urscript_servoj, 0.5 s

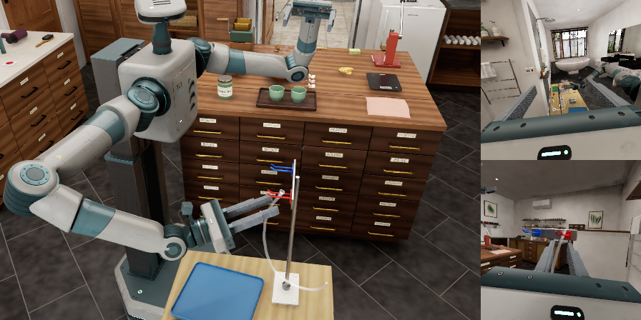R joints 59 99 -88 118 -119 -42 21, 543 -450 1149, 81 55 21, 57 -82 -8, 32. L joints 70 30 -10 111 -68 76 -3, 517 98 1438, 6 -99 -9, -100 -7 4, 128. Torso joints 723. Camera 696 -1223 1833, -24 79 -57, 96 29 0
servoj([1.0265, 1.7205, -1.5338, 2.0512, -2.0699, -0.7297, 0.3746]) # right
rq_move(192) # right
servoj([1.2286, 0.5299, -0.1813, 1.9297, -1.1853, 1.3211, -0.0457]) # left
rq_move(0) # left
set_torso([0.723])

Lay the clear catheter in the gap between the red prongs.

servoj([0.9610, 1.8215, -1.5934, 2.0313, -2.1562, -0.8896, 0.4311]) # right
rq_move(172) # right
